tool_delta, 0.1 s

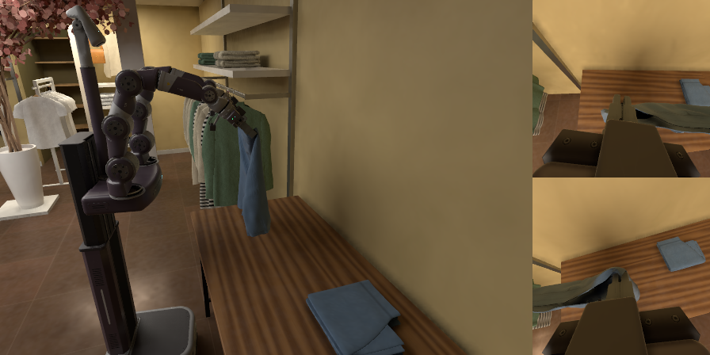R -59 288 1236, 70 70 15, 21 0 -98, 3. L -114 288 1564, 70 71 8, 12 -1 -99, 6. Base. Camera 877, 0 36 93, 100 1 0

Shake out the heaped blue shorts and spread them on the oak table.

R500500500500500500502 L500500500500500500494
